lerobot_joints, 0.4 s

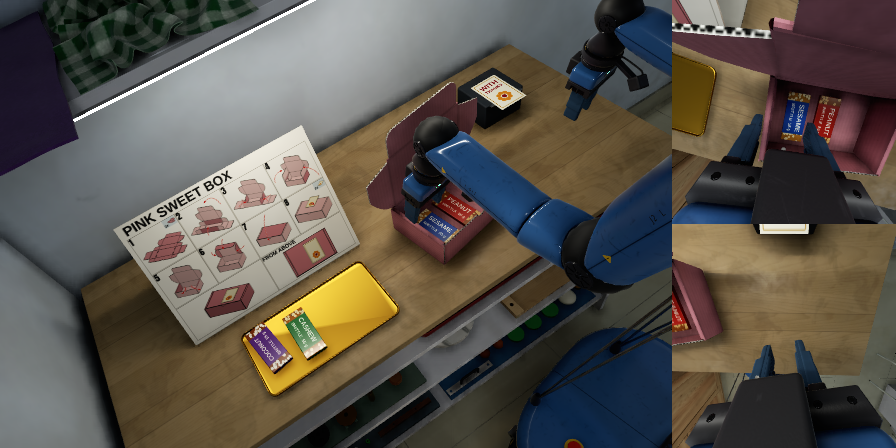R joints 0 -3 110 0 -99 0, 443 -217 161, 14 0 -99, 0 -100 -1, 32. L joints -8 11 84 -1 -83 6, 546 152 113, 20 -1 -98, -3 -100 1, 59. Torso joints 845. Base. Camera 83 612 927, 55 -30 -78, -66 -72 -19
{"right_j1.pos": 0.3, "right_j2.pos": -3.1, "right_j3.pos": 110.1, "right_j4.pos": 0.3, "right_j5.pos": -99.1, "right_j6.pos": 0.0, "right_grip.pos": 34, "left_j1.pos": -8.1, "left_j2.pos": 11.0, "left_j3.pos": 84.0, "left_j4.pos": -1.0, "left_j5.pos": -83.2, "left_j6.pos": 6.4, "left_grip.pos": 63, "t1.pos": 845.0, "forward.pos": 0.0, "left.pos": 0.0, "turn_left.pos": 0.0}

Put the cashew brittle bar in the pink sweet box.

{"right_j1.pos": 0.4, "right_j2.pos": -3.1, "right_j3.pos": 110.1, "right_j4.pos": 0.3, "right_j5.pos": -99.1, "right_j6.pos": -0.1, "right_grip.pos": 34, "left_j1.pos": 8.1, "left_j2.pos": 9.1, "left_j3.pos": 85.5, "left_j4.pos": 4.5, "left_j5.pos": -76.7, "left_j6.pos": -13.0, "left_grip.pos": 63, "t1.pos": 845.0, "forward.pos": 0.2, "left.pos": -0.1, "turn_left.pos": 0.0}
